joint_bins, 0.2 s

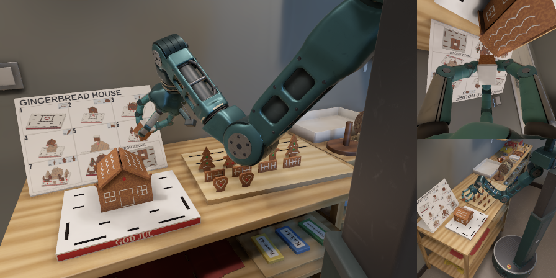R joints -52 30 105 -26 -112 -70, 424 420 201, 23 63 -74, -54 72 44, 29, tips 0 -22 153, 21 12 152, -19 11 152. Torso joints 704. Base. Camera -325 243 448, 93 0 -36, -1 -100 -2

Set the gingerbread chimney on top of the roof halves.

115 140 111 113 130 81 24 128 129 127 127 127 128 129 127 127 128 128 128 128
